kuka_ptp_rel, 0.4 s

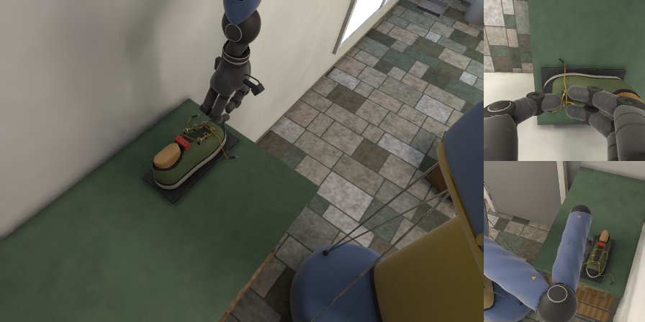R joints 101 58 -114 126 -72 -10 105, 618 -323 183, 12 1 -99, 62 78 8, 7, tips 0 -16 159, 15 14 160, -15 14 160. Torso joints 824. Base. Camera 585 218 792, -2 -54 -84, -100 -4 5

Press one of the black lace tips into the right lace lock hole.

PTP_REL {A1 -5.38, A2 -2.31, A3 -2.51, A4 0.23, A5 2.79, A6 -2.64, A7 -4.20}
GRIP(6.7)
SET_torso({t1 3.8})
